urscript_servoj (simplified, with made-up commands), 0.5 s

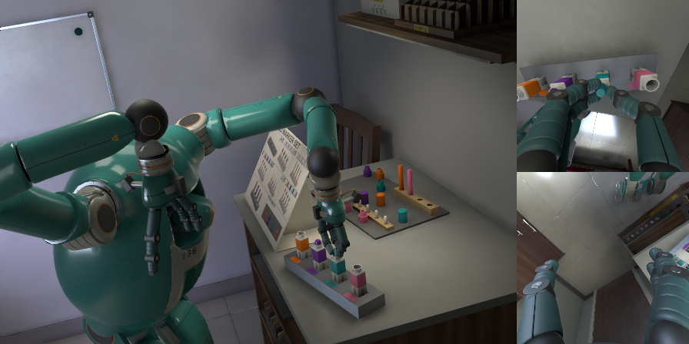R joints 30 125 19 119 135 -96 -47, 306 -315 346, 0 0 -100, 0 100 0, 126, tips 0 -75 146, 12 74 147, -12 74 147. L joints 111 46 -86 97 -84 84 28, 483 75 121, 2 8 -100, 69 -72 -4, 5, tips 0 12 145, 12 -10 146, -12 -10 146. Torso joints 442. Base. Camera 861 -1082 832, -40 84 -37, 92 37 -14
right: servoj([0.5174, 2.1881, 0.3256, 2.0821, 2.3536, -1.6706, -0.8229])
right: rq_move(0)
right: set_thumb([0.000, -0.075, 0.146])
right: set_index([0.012, 0.074, 0.147])
right: set_middle([-0.012, 0.074, 0.147])
left: servoj([1.9298, 0.8107, -1.5007, 1.7007, -1.4627, 1.4592, 0.4822])
left: rq_move(245)
left: set_thumb([0.000, 0.012, 0.145])
left: set_index([0.012, -0.010, 0.146])
left: set_middle([-0.012, -0.010, 0.146])
set_torso([0.442])
set_base([0.000, 0.000, 0.0000])

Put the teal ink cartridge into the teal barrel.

right: servoj([0.5163, 2.1906, 0.3268, 2.0802, 2.3549, -1.6703, -0.8241])
left: servoj([1.9286, 0.8119, -1.5020, 1.7007, -1.4648, 1.4576, 0.4813])
left: rq_move(242)
left: set_thumb([0.000, 0.012, 0.146])
left: set_index([0.012, -0.013, 0.147])
left: set_middle([-0.012, -0.012, 0.146])
set_base([0.000, 0.000, 0.0001])
